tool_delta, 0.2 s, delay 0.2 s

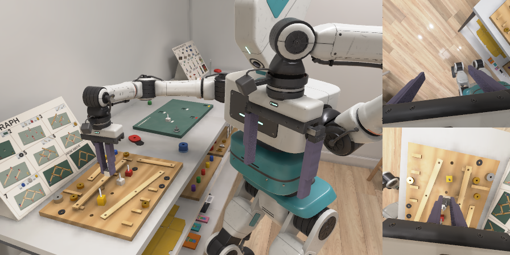R -288 546 829, 0 100 0, -95 0 30, 21. L 160 335 489, 0 100 0, -56 0 83, 128. Base. Camera 1442, -1 43 90, 100 2 0

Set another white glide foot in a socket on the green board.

R485503498500500500479 L500500500
